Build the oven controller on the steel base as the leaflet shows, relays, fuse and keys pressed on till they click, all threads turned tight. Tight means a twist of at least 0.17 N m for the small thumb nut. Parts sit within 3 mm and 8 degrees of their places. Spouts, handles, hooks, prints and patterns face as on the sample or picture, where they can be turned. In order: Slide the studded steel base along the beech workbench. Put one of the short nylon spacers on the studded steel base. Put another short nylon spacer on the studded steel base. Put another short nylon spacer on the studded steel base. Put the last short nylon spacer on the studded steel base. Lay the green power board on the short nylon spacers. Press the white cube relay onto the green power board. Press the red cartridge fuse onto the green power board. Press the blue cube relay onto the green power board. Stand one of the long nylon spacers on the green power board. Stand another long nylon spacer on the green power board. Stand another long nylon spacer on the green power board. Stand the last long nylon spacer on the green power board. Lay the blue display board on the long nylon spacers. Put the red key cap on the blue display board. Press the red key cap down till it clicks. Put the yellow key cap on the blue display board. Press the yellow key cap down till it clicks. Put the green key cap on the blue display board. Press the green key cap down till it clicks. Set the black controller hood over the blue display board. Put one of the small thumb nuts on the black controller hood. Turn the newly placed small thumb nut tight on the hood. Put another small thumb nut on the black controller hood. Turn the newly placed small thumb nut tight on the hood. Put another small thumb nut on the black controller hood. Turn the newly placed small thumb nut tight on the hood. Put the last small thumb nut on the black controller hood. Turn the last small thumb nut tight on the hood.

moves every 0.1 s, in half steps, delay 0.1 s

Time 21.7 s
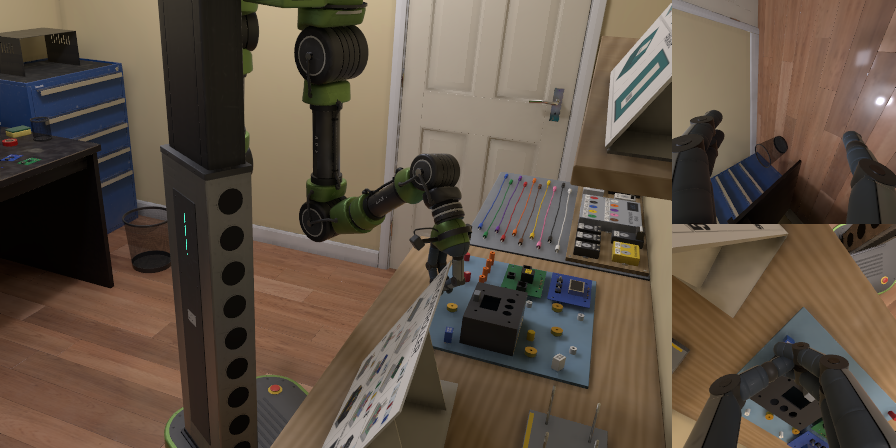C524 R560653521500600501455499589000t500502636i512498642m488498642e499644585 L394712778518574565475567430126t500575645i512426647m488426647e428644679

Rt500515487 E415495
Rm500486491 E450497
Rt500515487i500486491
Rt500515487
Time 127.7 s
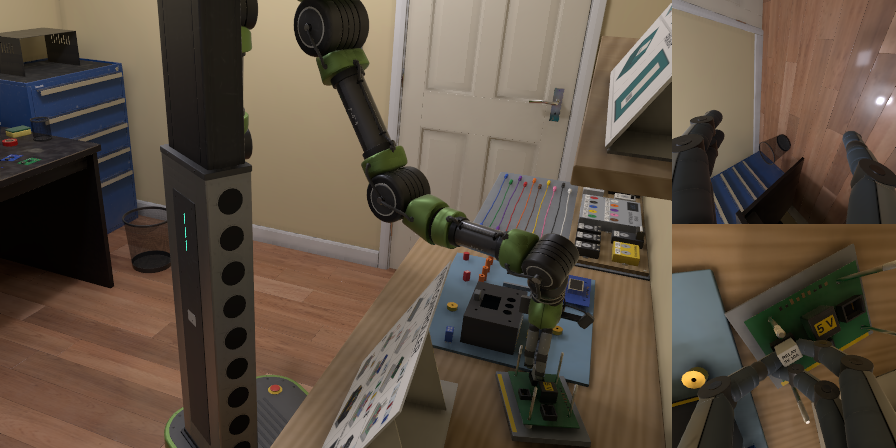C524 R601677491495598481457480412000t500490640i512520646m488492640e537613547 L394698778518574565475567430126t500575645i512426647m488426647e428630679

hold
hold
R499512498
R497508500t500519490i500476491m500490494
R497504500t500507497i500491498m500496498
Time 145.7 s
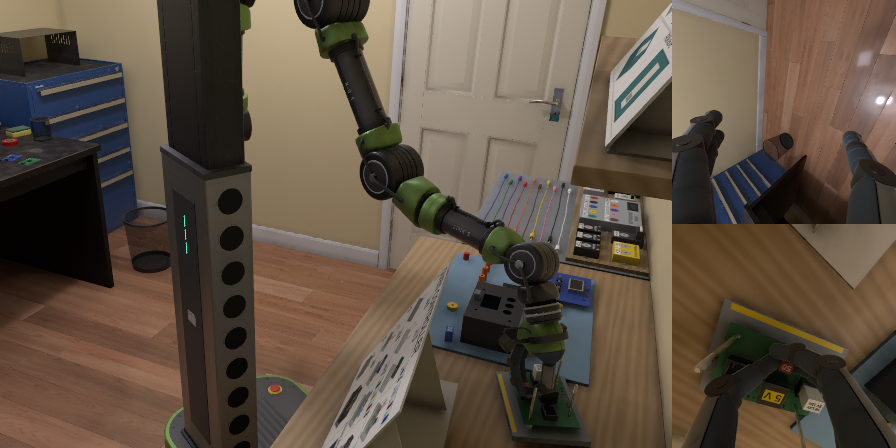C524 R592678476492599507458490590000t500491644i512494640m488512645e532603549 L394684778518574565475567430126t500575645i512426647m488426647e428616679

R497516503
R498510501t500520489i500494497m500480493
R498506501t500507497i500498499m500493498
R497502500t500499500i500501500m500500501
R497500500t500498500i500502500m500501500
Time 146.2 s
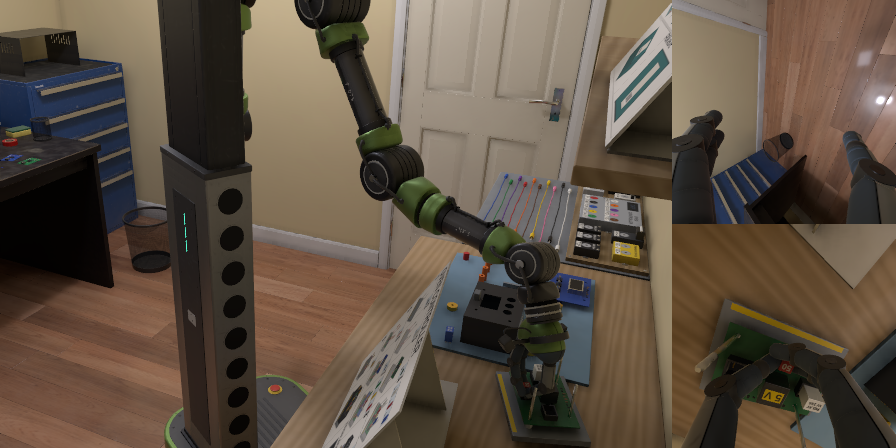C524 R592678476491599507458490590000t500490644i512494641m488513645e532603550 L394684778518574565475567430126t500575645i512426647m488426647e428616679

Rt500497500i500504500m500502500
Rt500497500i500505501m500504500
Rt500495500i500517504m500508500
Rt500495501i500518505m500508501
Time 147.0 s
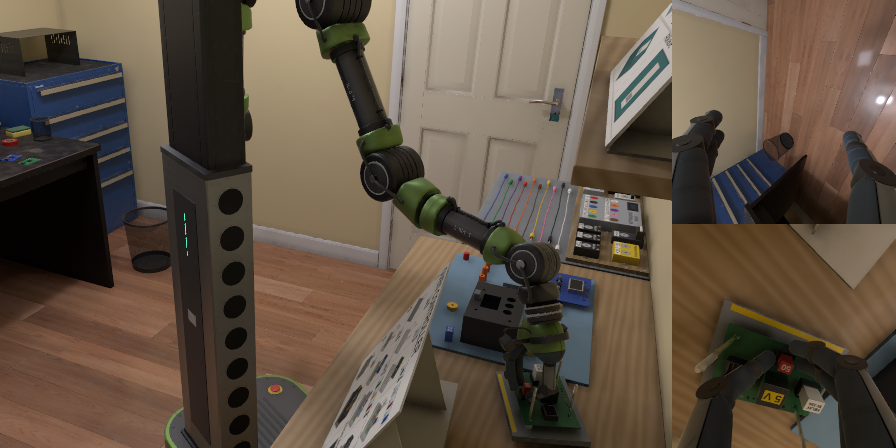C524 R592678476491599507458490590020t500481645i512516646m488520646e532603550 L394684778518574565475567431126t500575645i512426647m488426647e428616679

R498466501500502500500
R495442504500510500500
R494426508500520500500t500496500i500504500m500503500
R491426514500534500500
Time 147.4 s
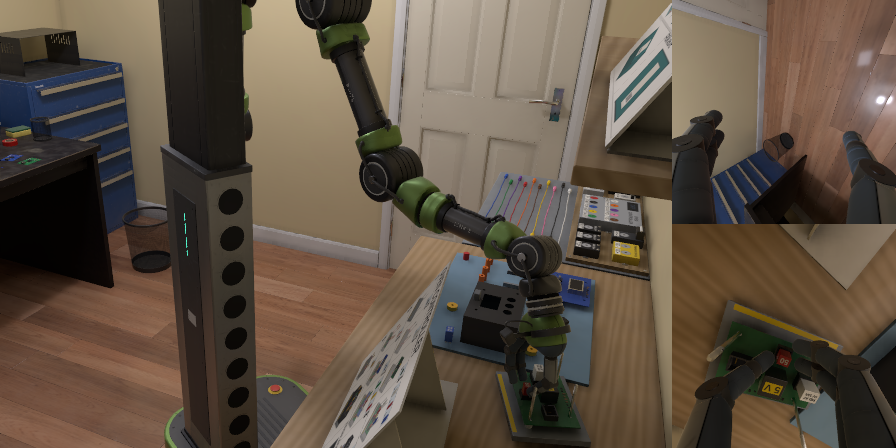C524 R592671476491599507461490592020t500481646i512518646m488518647e531604551 L394684778518574565475567431126t500575645i512426647m488426647e428616679

R487440519500544500500
R484458524502556499500t500499500
R483472529502564499500
R482482531500574500500
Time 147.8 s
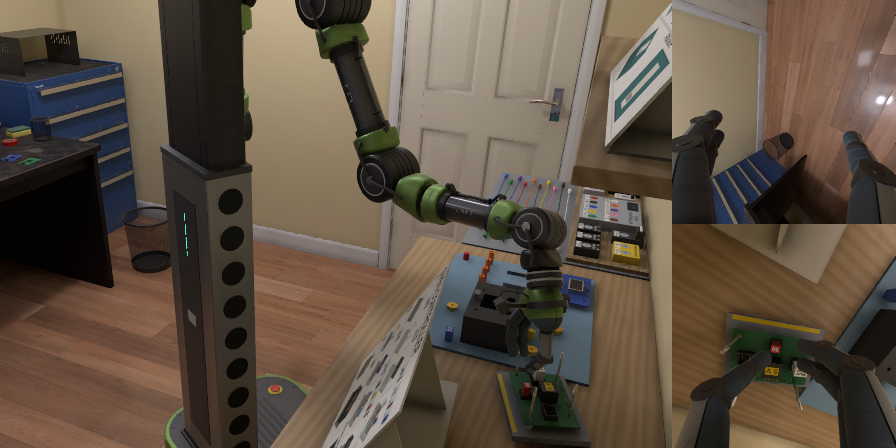C524 R590662480494599509487490599027t500477646i512521646m488521647e530605554 L394684778518574565475567431126t500575645i512426647m488426647e428616679

R481490536500582500500
R479496537501586502500
R479498540500588500500
R481500538500588500500
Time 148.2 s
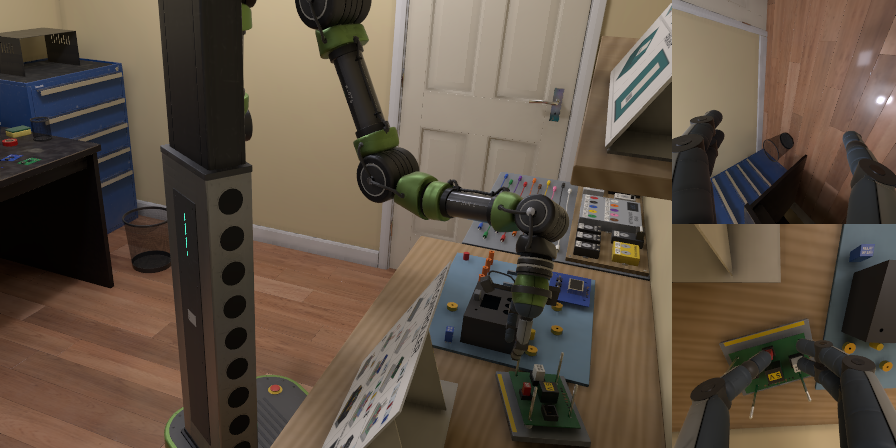C524 R587660486499599511535490593027t500477646i512522646m488521647e531606555 L394684778518574565475567431126t500575645i512426647m488426647e428616679

R484502536499586496500
R491502526498584491500
R497502518494580487500
R505500509491578484500
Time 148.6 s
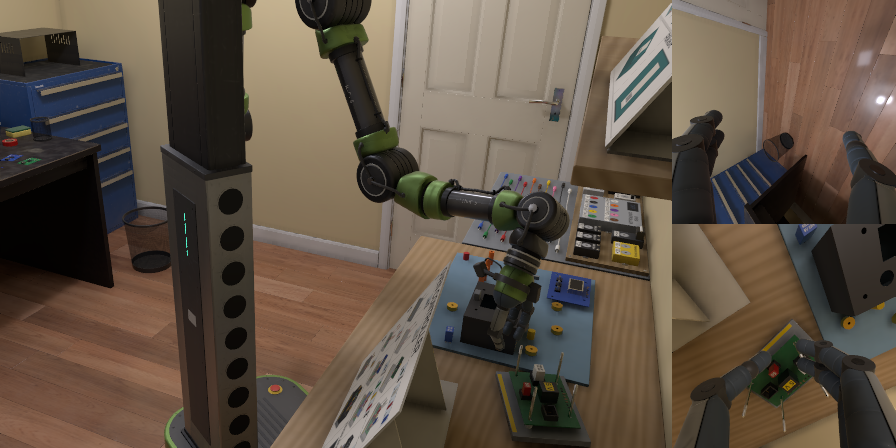C524 R585660492508599508576489564027t500477646i512522646m488521647e530606557 L394684778518574565475567431126t500575645i512426647m488426647e428616679

R508502503490578480500
R511502501492580475500
R513502499493580471500
R517500498494584466500
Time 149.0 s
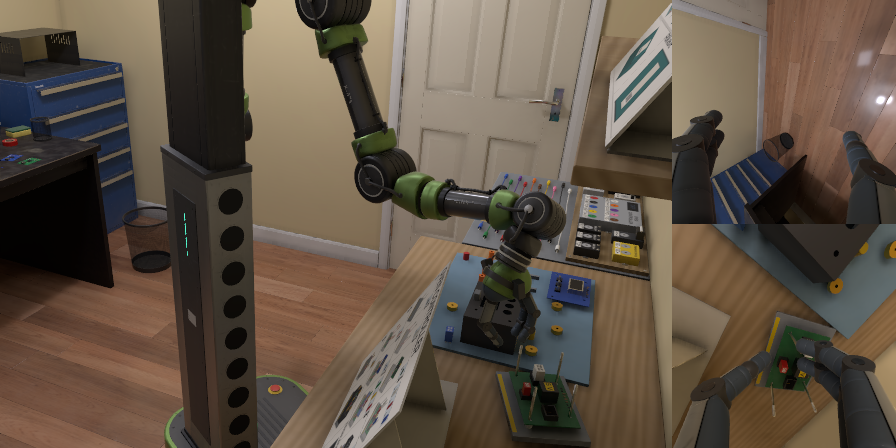C524 R587661492521598495595480523027t500477646i512522646m488521647e528607558 L394684778518574565475567431126t500575645i512426647m488426647e428616679

R519498497495588461500
R518496503500594460500
R514492509506598458500
R504492520514602461500
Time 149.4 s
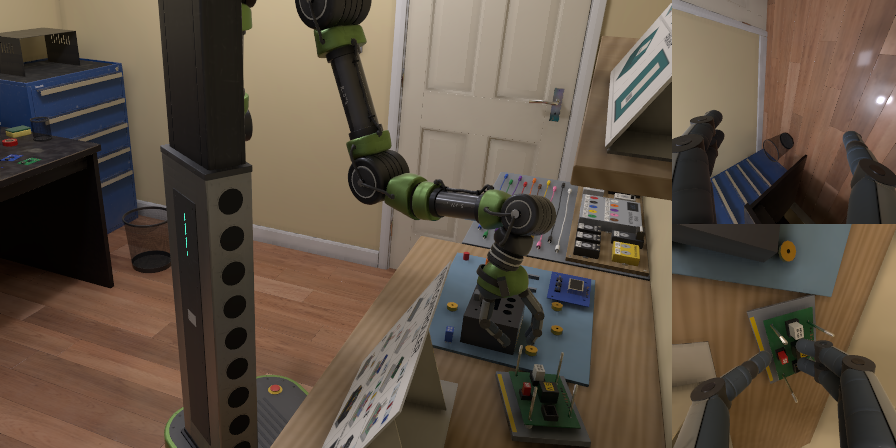C524 R591660492535591478587459474027t500477646i512522646m488521647e524609560 L394684778518574565475567431126t500575645i512426647m488426647e428616679

R495492531521606463500
R484494543530606471500
R474496555537604475500
R459496565542600484500
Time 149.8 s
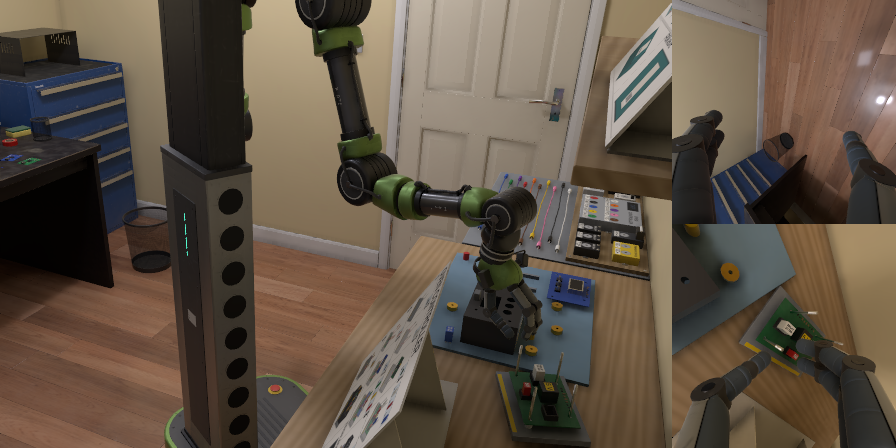C524 R590659497536587466545452425027t500477646i512522646m488521647e518612565 L394684778518574565475567431126t500575645i512426647m488426647e428616679

R450498573543594491500
R440498580543588500500
R435500584538584504500
R425502587534578508500
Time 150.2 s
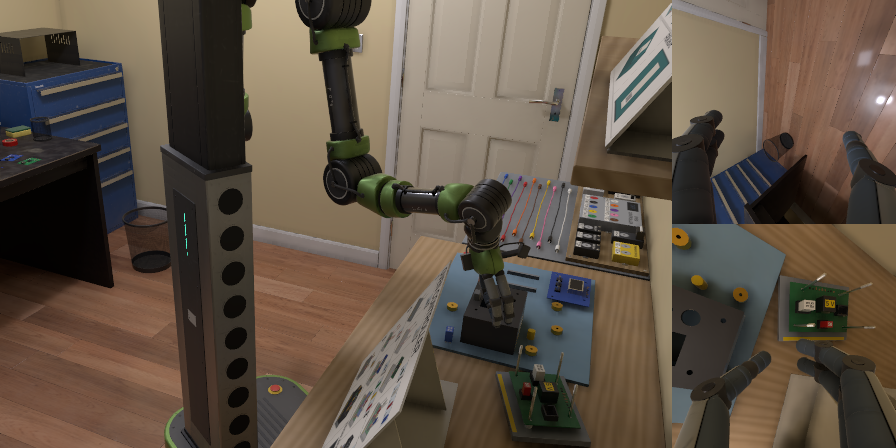C524 R582659510522593472493473404027t500477646i512522646m488521647e510615573 L394684778518574565475567431126t500575645i512426647m488426647e428616679

R421506586529572509500
R429516573525560513500
R447528555520550514500
R467548535515538514500
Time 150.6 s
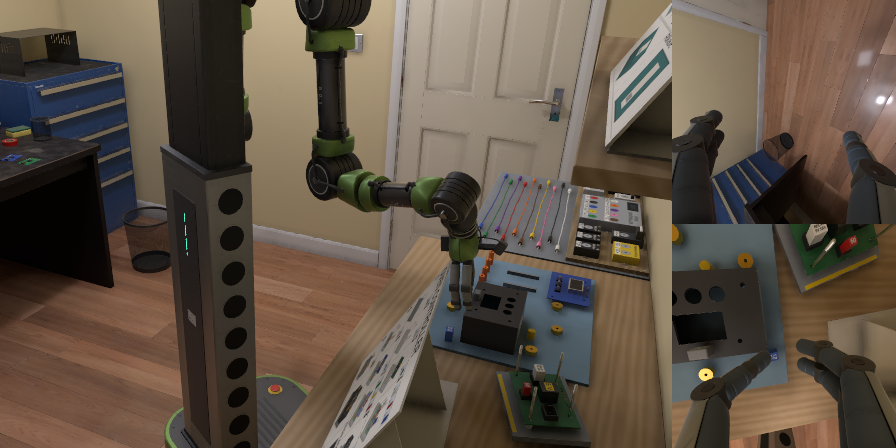C524 R569661525506598482455487412027t500477646i512522646m488521647e500616584 L394684778518574565475567430126t500575645i512426647m488426647e428616679

R482566521511528512500
R492566509507516508500
R498556504
R498532501501502502500
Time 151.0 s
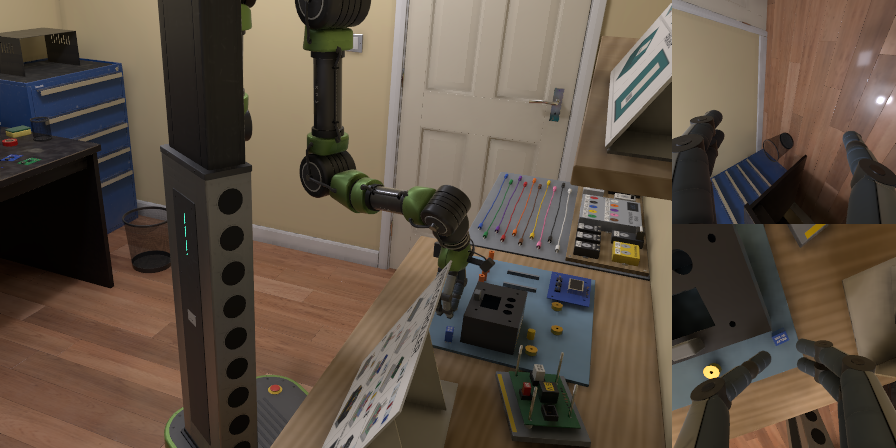C524 R565671529497599488442489419027t500477646i512522646m488521647e499616585 L394684778518574565475567430126t500575645i512426647m488426647e428616679

hold
hold
R499500498
hold
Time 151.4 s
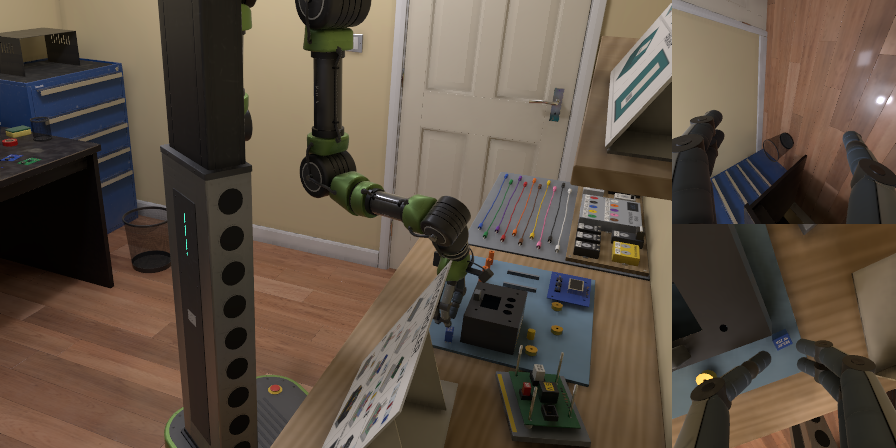C524 R565674529497599488442489419027t500477646i512522646m488521647e499616585 L394684778518574565475567430126t500575645i512426647m488426647e428616679

R500504497
R502516496500502500500
R502532493
R502538493
R500536494
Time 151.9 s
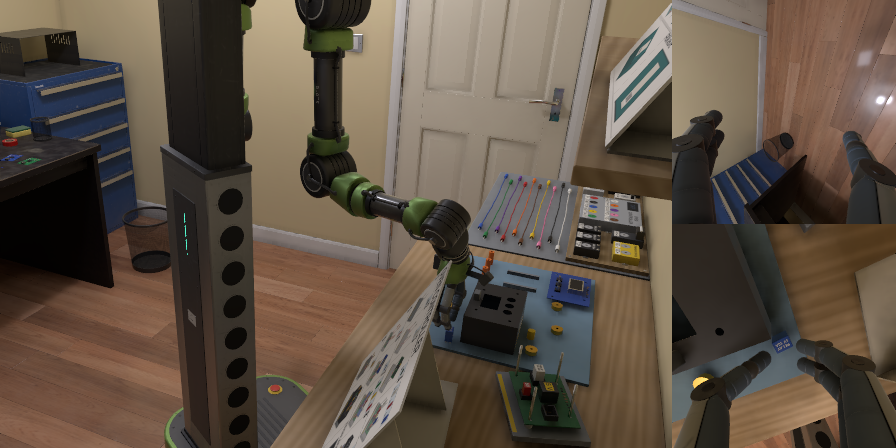C524 R565677528497599488441489420027t500477646i512522646m488521647e500616584 L394684778518574565475567430126t500575645i512426647m488426647e428616679

R500522497
hold
hold
Rt500505500i500496500m500496500
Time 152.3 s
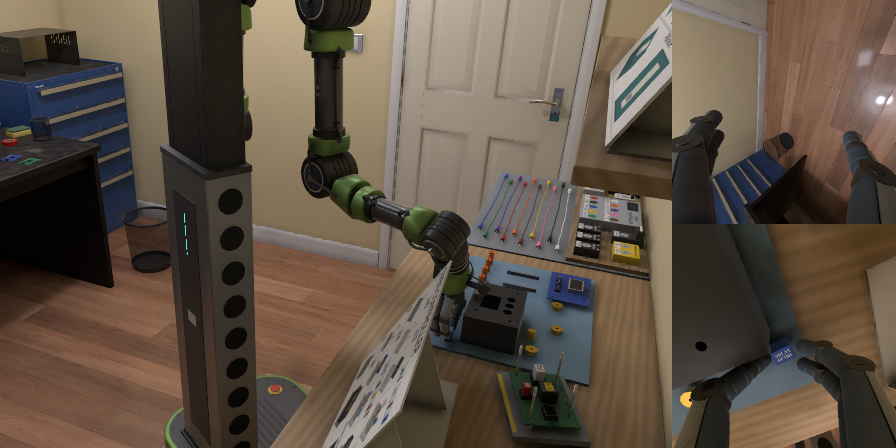C524 R566681528497599488441489420027t500477646i512522646m488521647e500616584 L394684778518574565475567431126t500575645i512426647m488426647e428616679

Rm500495500
Rt500505500i500496500m500495500
Rt500505500i500496500m500495500
Rt500505500i500495500m500495500
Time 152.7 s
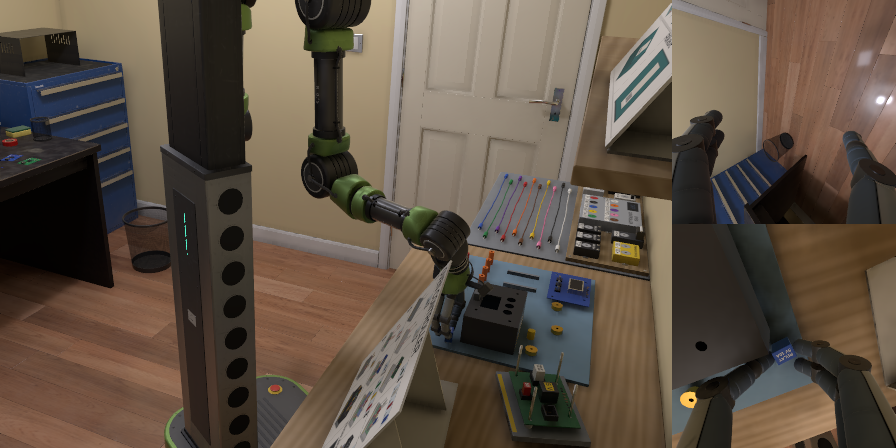C524 R566681528497599488441489420018t500482646i512518646m488517647e500616584 L394684778518574565475567430126t500575645i512426647m488426647e428616679

Rt500500499i500501500m500495500
Rm500495500
Rt500499499i500500499m500495500
Rm500495500
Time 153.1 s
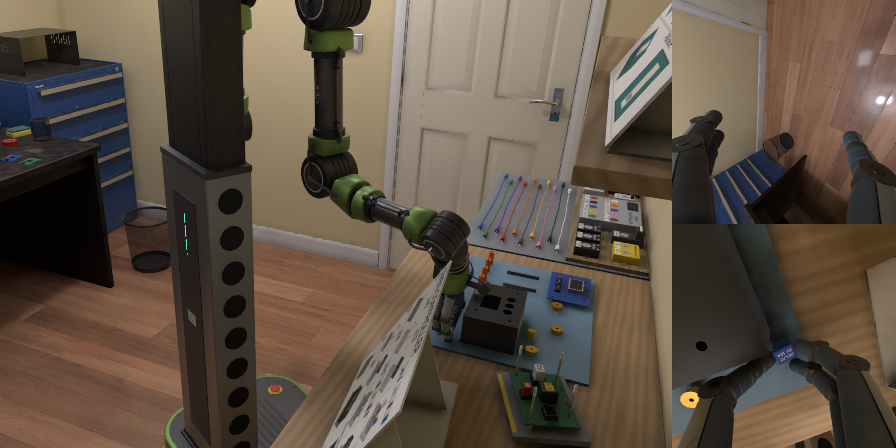C524 R566681528497599488441489420016t500482645i512519647m488511647e500616584 L394684778518574565475567430126t500575645i512426647m488426647e428616679

Rm500495500
Rm500499500
Rt500513495i500490497m500491496
Rt500526487i500479492m500482490
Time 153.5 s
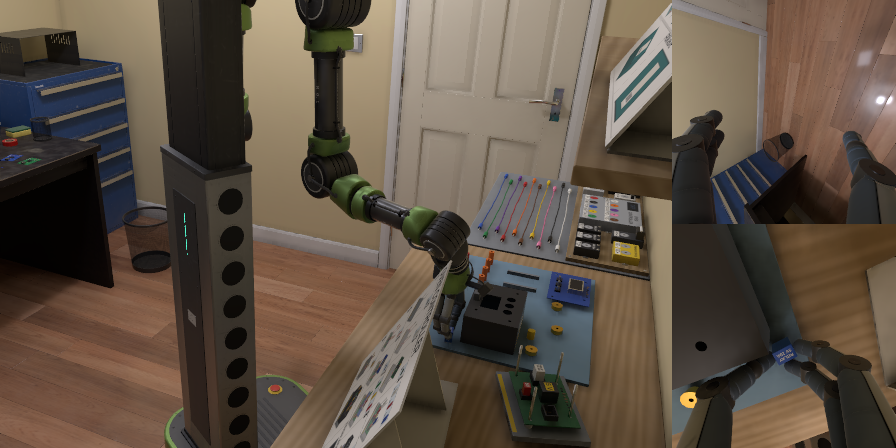C524 R566681528497599488441489420013t500482645i512518646m488507647e500616584 L394684778518574565475567430126t500575645i512426647m488426647e428616679

Rt500533480i500472487m500476485
Rt500528482i500469485m500483489
Rt500527484i500465482m500488493
Rt500524486i500466483m500487492
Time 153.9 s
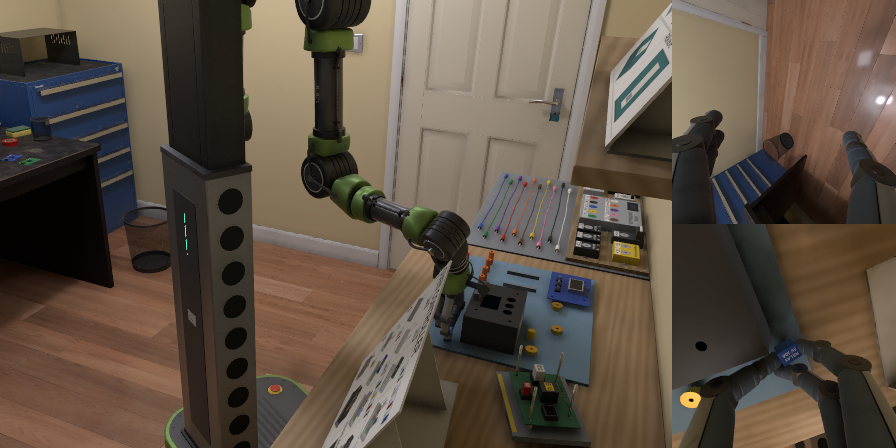C524 R566681528497599488441489420000t500490642i512520647m488495640e500616584 L394684778518574565475567430126t500575645i512426647m488426647e428616679

hold
hold
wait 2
R499502498
hold
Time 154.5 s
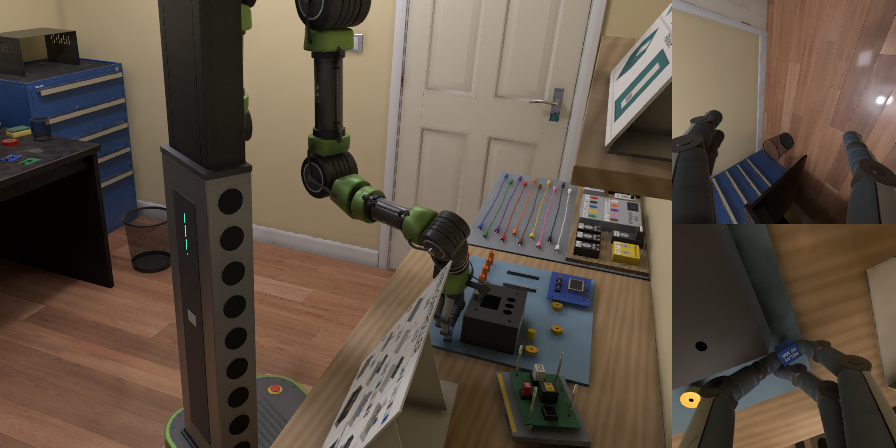C524 R566681528497599488441489420000t500490642i512520647m488494640e500616584 L394684778518574565475567430126t500575645i512426647m488426647e428616679

hold
Rt500524487i500465482
hold
hold
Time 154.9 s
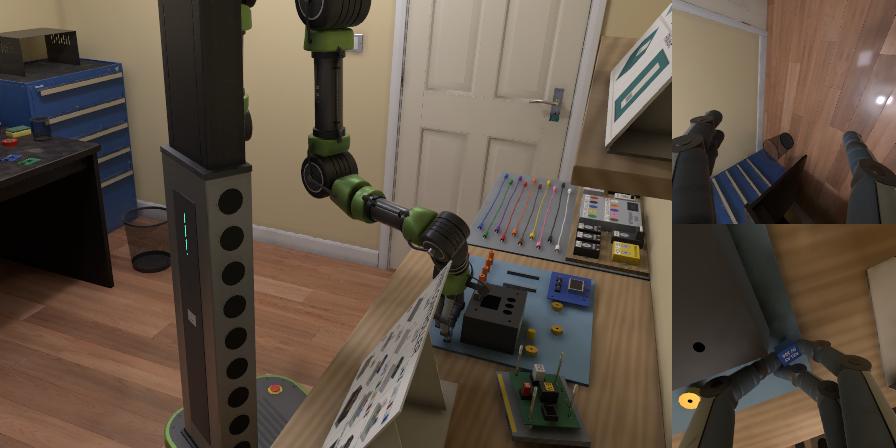C524 R566681528497599488441489420000t500490642i512520647m488494640e500616584 L394684778518574565475567430126t500575645i512426647m488426647e428616679

R502484499
R502464499
R500432497499500498500
R502410496499498496500
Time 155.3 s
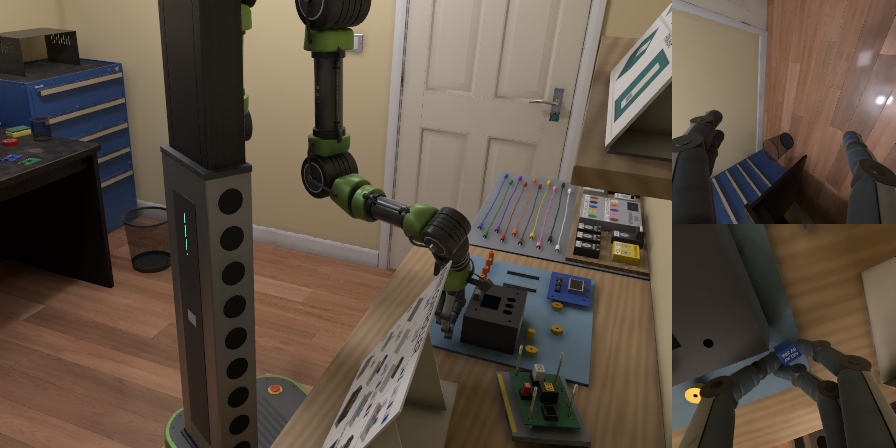C524 R566676528497599488441489420000t500489642i512520647m488494640e500616584 L394684778518574565475567431126t500575645i512426647m488426647e428616679

R506402489496490493500
R517408477492482491500
R534426460487472488500
R552444441485464486500
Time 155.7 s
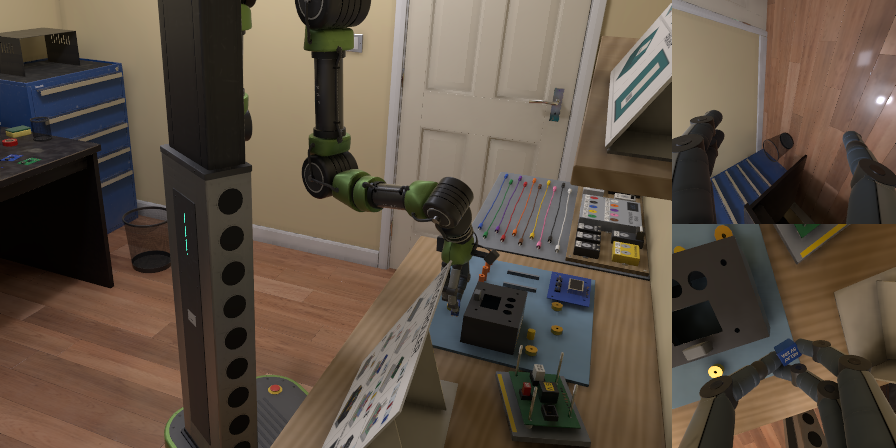C524 R569660524504599484448488415000t500489642i512520647m488494640e501616582 L394684778518574565475567430126t500575645i512426647m488426647e428616679

R572460421480454486500t500524487i500465481
R585470406475444487500
R589478398470434490500
R583484395464426492500
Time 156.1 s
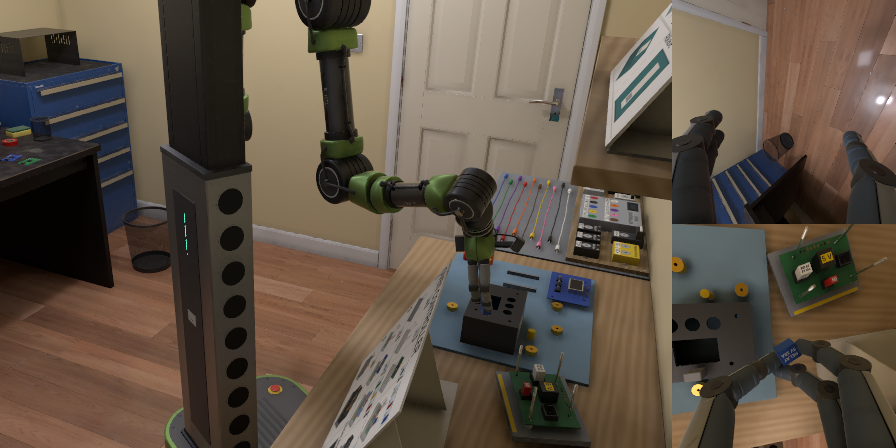C524 R582654509518595474475479406000t500489642i512520647m488494640e512614570 L394684778518574565475567431126t500575645i512426647m488426647e428616679

R575486397458418497500
R566488399454412503500
R556488406454404511500
R544488414455398518500t500523488i500464480
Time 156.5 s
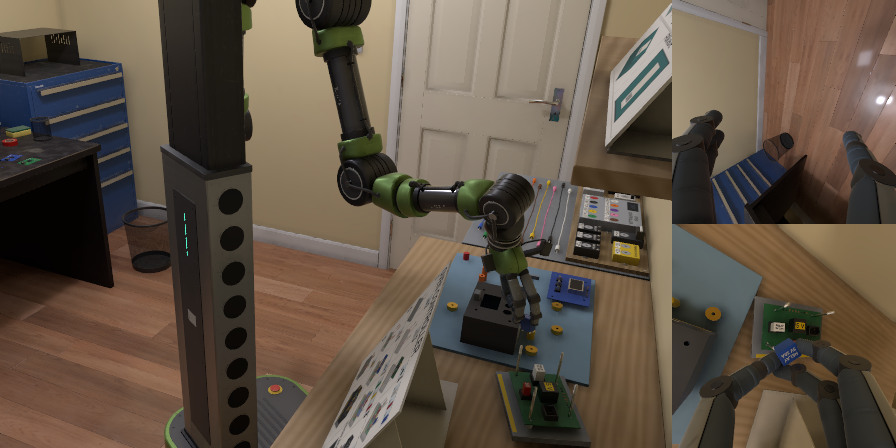C524 R595652491534587464523455414000t500489642i512520647m488494640e523609559 L394684778518574565475567431126t500575645i512426647m488426647e428616679

R532490427460394527500
R519492440469392535500
R507494457479394543500
R498494467487398546500
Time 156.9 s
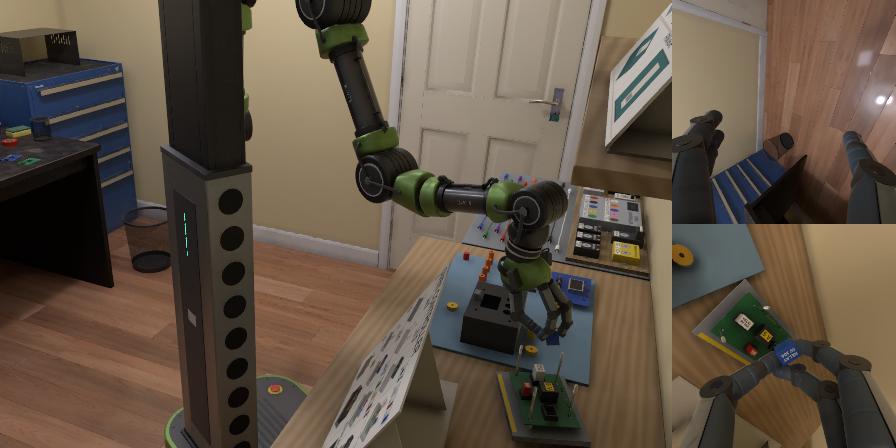C524 R600651480539587470576451457000t500489642i512519647m488494640e532603550 L394684778518574565475567431126t500575645i512426647m488426647e428616679

R491492478494404545500
R488490484503408543500
R488488486507414539500
R491486487509418535500
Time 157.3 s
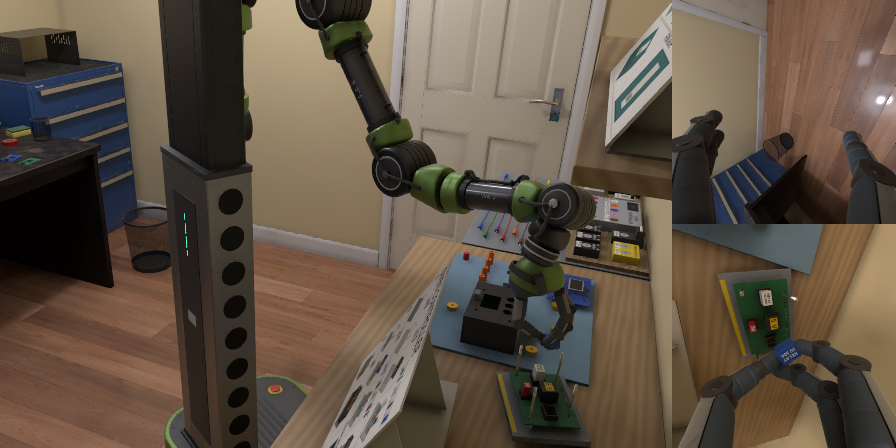C524 R598650476527596489596473507000t500489642i512519647m488494640e539597545 L394684778518574565475567431126t500575645i512426647m488426647e428616679

R495486486511420530500
R498484483511422525500
R501484477510422520500
R505484472509422516500
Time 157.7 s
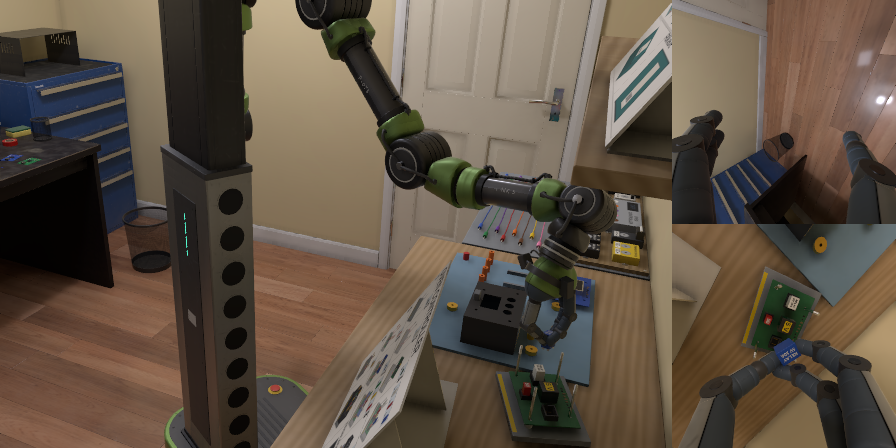C524 R598648474512599505586487550000t500489642i512519647m488494640e544591540 L394684778518574565475567431126t500575645i512426647m488426647e428616679

R512484463506418510500
R519484454504418507500
R521484455500428503500
R518488463498444501500
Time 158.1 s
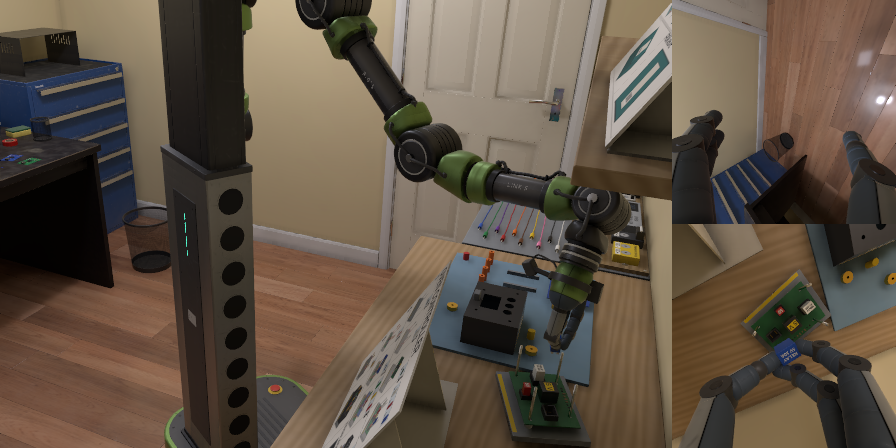C524 R601645466502599512554489584000t500489642i512519647m488494640e548586536 L394684778518574565475567431126t500575645i512426647m488426647e428616679

R511494479499468498500
Rt500523489i500464479
hold
hold
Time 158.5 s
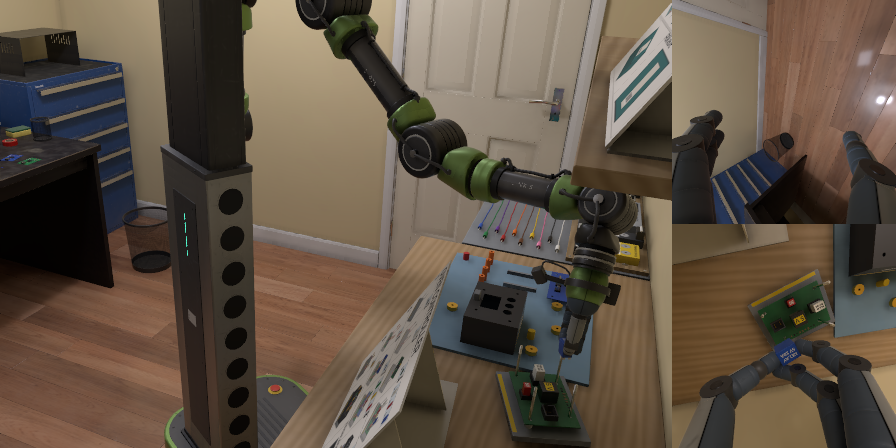C524 R602645464501599512541489590000t500488643i512519646m488493640e549584535 L394684778518574565475567431126t500575645i512426647m488426647e428616679

R497498503500500500500
hold
R497500500 L497504500
R497512500e500514500 L497516500e500514500
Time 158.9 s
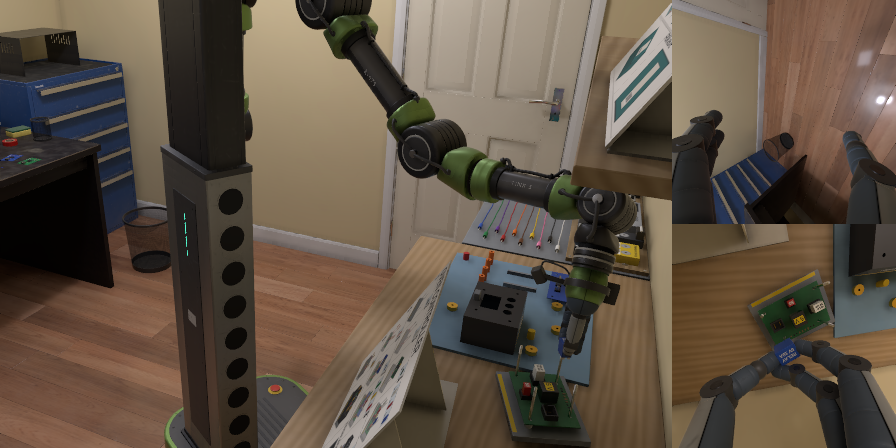C524 R602645464501599512541489591000t500488643i512518646m488493640e549584535 L394684778518574565475567431126t500575645i512426647m488426647e428616679

R497528500e500532500 L498532501e500532500
R497546503e498550501 L498550501e500548500
R497560503e500554500 L498562501e498554501
R498560501e500554500 L498564501e498554501
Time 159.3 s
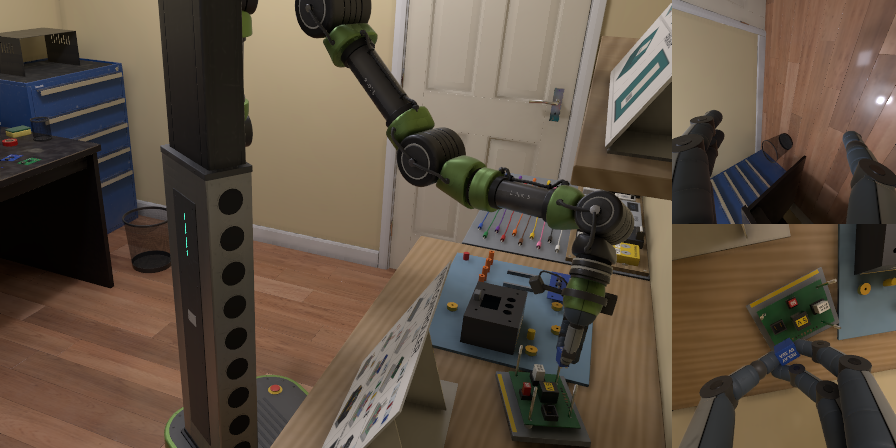C524 R602652464501599512541489590000t500488643i512518646m488493640e549591535 L394691778518574565475567431126t500575645i512426647m488426647e428623679

R498558501e500554500 L498560501e498554501
R499552498e500554500 L498556501e500554500
R497552500e500554500 L497554500e500554500
R497550500e500554500 L497554500e500554500
